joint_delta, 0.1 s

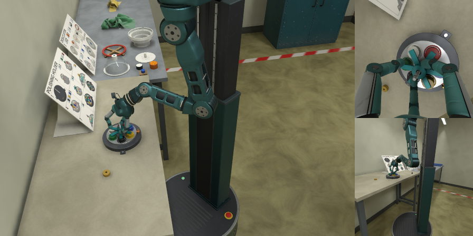R joints 63 -23 126 36 -50 140, 280 -225 71, 32 -20 -93, -78 51 -38, 40, tips 0 -32 152, 23 13 151, -23 13 151. Torso joints 779. Base. Camera 761 757 1018, -50 -57 -65, -73 68 -4

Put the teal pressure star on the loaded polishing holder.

R501499502501499500498t500499500i498499498m501499498 B500500500
